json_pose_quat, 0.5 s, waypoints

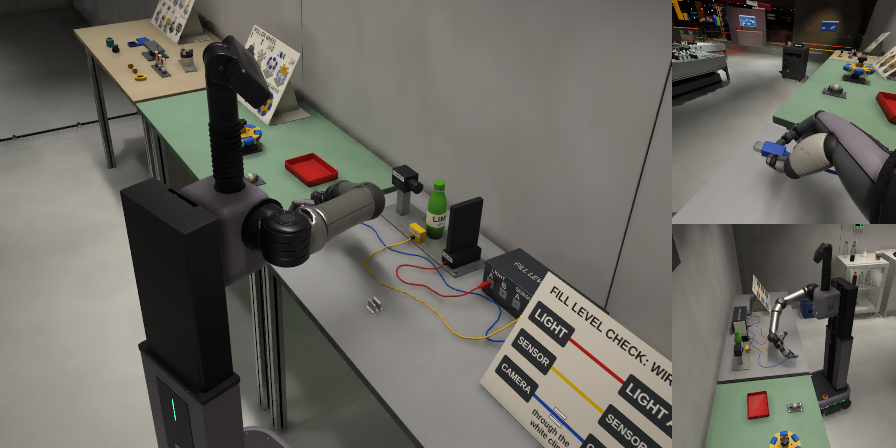R 389 205 62, -69 14 -71, 20 98 0, 5, tips 13 27 104, 13 52 105, 6 37 53, -9 35 48. Base. Camera -745 -1107 1176, 60 59 -54, 70 -71 1
{"arm": {"position": [0.389, 0.205, 0.062], "rotation": [0.381, -0.091, -0.919, -0.040], "gripper": 0.005, "thumb": [0.013, 0.027, 0.104], "index": [0.013, 0.052, 0.105], "middle": [0.006, 0.037, 0.053], "ring": [-0.009, 0.035, 0.048]}, "base": [0.000, 0.000, 0.000]}

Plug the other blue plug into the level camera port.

{"arm": {"position": [0.389, 0.205, 0.072], "rotation": [0.381, -0.095, -0.919, -0.041], "gripper": 0.000, "thumb": [0.013, 0.036, 0.101], "index": [0.014, 0.043, 0.102], "middle": [0.006, 0.038, 0.052], "ring": [-0.009, 0.036, 0.047]}}
